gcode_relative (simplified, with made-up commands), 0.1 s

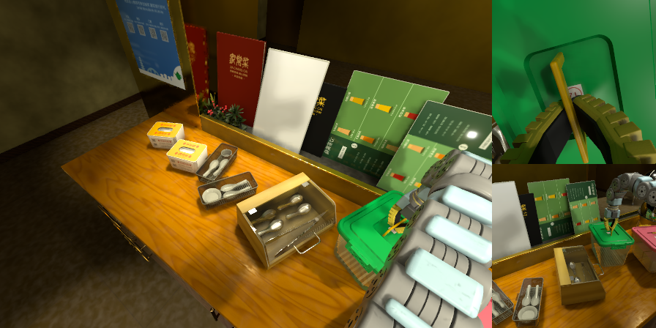R 825 -127 203, 1 5 -100, -43 -90 -5, 0. Head 36 45. Camera 286 48 805, 57 42 -71, 59 -81 0

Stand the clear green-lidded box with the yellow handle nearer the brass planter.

G91 G1 X0.2 Y0.5 Z-1.9 A0.0 B0.0 C0.0 S22.0
